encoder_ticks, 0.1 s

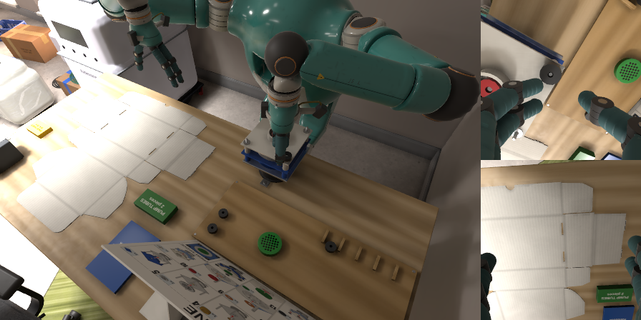R joints 116 77 -43 114 112 -115 -19, 438 -220 957, 0 0 -100, 0 100 0, 126, tips 0 -75 146, 12 74 147, -12 74 147. L joints 121 74 -59 108 106 -105 -88, 489 197 914, 0 0 -100, 89 45 0, 35, tips 0 26 146, 12 -25 147, -12 -26 147. Torso joints 293. Base. Camera 882 392 1406, -51 -40 -77, -55 83 -7
3366,2925,1556,3344,3325,740,1834,126,0,-75,146,12,74,147,-12,74,147,3423,2888,1374,3271,3254,850,1041,35,0,26,146,12,-25,147,-12,-26,147,293,0,0,2048

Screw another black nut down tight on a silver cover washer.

3366,2925,1556,3344,3325,740,1834,126,0,-75,146,12,74,147,-12,74,147,3439,2824,1347,3188,3220,852,1219,35,0,26,146,12,-26,147,-12,-26,147,293,0,0,2048
